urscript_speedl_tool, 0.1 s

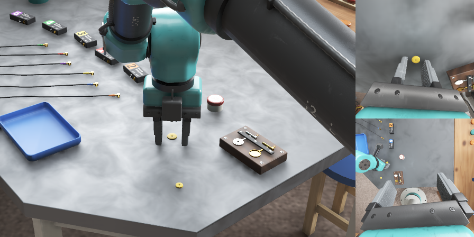R 257 302 928, -35 88 31, 73 6 68, 94. L 3 598 836, 0 100 -1, 100 0 -2, 34. Camera 614, 1 56 83, 100 -2 0

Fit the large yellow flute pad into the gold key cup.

speedl(in_tool([0.000, 0.000, 0.000, 0.00, 0.00, 0.00]), a=5) # right
rq_move(0) # right
speedl(in_tool([0.000, 0.000, 0.011, 0.00, 0.00, -0.04]), a=5) # left
rq_move(193) # left
